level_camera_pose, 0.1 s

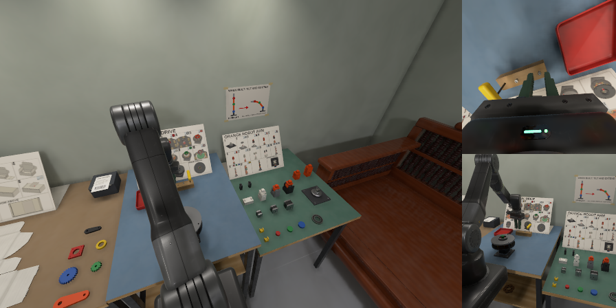R -316 674 683, 0 100 0, -100 0 -8, 22. Base. Camera 740, 0 58 81, 100 0 0
R421668421500600500400500492022 B500500500

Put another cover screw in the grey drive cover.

R421672421
